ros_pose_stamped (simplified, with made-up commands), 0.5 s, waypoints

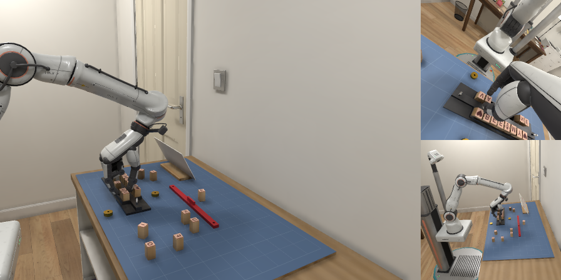R 494 97 60, 5 1 -100, -100 -8 -5, 11, tips 21 44 176, 23 87 178, 9 64 89, -14 60 80, -31 60 72. Base. Camera 344 -891 489, 41 87 -26, 91 -42 3
pose: {position: {x: 0.4943, y: 0.0966, z: 0.0595}, orientation: {x: -0.735, y: 0.677, z: -0.014, w: 0.021}}
gripper: {position: 0.0107}
thumb: {thumb_x: 0.0214, thumb_y: 0.0435, thumb_z: 0.1762}
index: {index_x: 0.0227, index_y: 0.0874, index_z: 0.1785}
middle: {middle_x: 0.0093, middle_y: 0.0637, middle_z: 0.0891}
ring: {ring_x: -0.0141, ring_y: 0.0604, ring_z: 0.0797}
little: {little_x: -0.0312, little_y: 0.0595, little_z: 0.0724}
base: {forward: 0.0000, left: 0.0000, turn_left: 0.000}

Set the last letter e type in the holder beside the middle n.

pose: {position: {x: 0.5590, y: 0.0761, z: 0.0893}, orientation: {x: -0.845, y: 0.535, z: -0.007, w: 0.019}}
gripper: {position: 0.0257}
thumb: {thumb_x: 0.0213, thumb_y: 0.0345, thumb_z: 0.1762}
index: {index_x: 0.0217, index_y: 0.0978, index_z: 0.1775}
middle: {middle_x: 0.0084, middle_y: 0.0641, middle_z: 0.1012}
ring: {ring_x: -0.0139, ring_y: 0.0576, ring_z: 0.0912}
little: {little_x: -0.0303, little_y: 0.0563, little_z: 0.0807}
base: {forward: 0.0001, left: 0.0000, turn_left: 0.000}
